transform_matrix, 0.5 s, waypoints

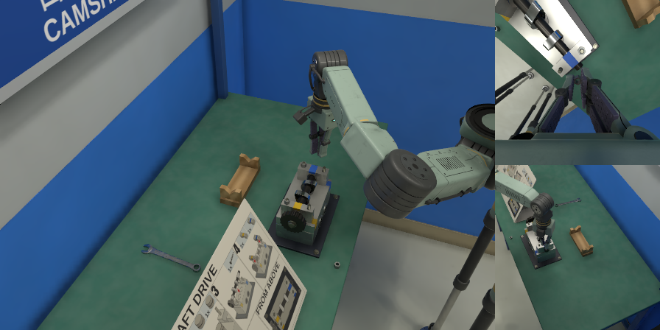R 599 -7 175, 0 0 -100, 75 -66 0, 11. Base. Camera 418 909 945, 29 -68 -67, -93 -37 -3
matrix: 0.663 0.748 0.003 0.599 0.748 -0.663 0.000 -0.007 0.002 0.003 -1.000 0.175; gripper: 0.011
base: 0.000 0.000 0.000

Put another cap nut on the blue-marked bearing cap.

matrix: 0.072 0.997 0.000 0.577 0.997 -0.072 0.001 0.021 0.001 0.000 -1.000 0.180; gripper: 0.000
